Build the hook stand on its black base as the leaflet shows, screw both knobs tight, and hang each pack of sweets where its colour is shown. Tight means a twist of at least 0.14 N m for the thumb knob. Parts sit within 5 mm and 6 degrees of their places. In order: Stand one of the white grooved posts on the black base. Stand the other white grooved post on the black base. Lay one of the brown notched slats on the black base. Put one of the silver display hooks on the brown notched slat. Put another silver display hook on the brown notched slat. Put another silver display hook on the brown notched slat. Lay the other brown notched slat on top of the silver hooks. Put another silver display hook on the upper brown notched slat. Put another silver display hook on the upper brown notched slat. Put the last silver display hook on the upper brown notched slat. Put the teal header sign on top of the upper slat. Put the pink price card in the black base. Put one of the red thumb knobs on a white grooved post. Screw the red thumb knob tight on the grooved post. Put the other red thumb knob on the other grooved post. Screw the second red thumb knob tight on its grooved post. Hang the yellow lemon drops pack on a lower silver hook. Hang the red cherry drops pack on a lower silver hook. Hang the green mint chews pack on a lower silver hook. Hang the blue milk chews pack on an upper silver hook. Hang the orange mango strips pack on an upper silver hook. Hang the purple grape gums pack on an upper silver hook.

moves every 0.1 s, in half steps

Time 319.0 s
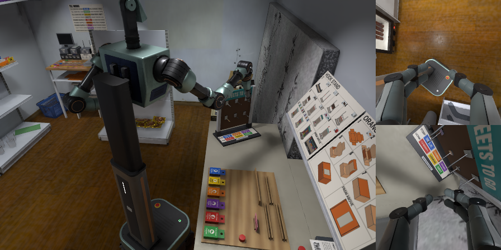C533 R595685607522597514518482597021t500481645i512519647m488519646e531653543 L378728587468593482510522597039t500529646i512472646m488472647e343649544

R509562406492532509500
R507564405492530509500
R504562405492530509500
R500560403491528508500
R498560402490526506500
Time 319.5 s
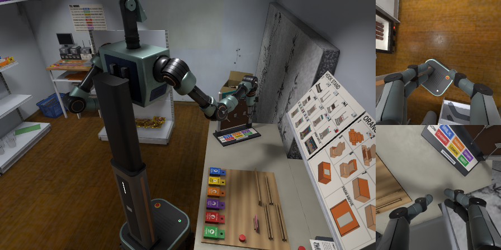C533 R597703581516599501546492588021t500480645i512519647m488519647e532660525 L378728587468593482510522597039t500529646i512472646m488472647e343649544

R497560403488526505500
R494558403488526505500
R491556403488524505500
R487556398487526506500
R487550398487524503500
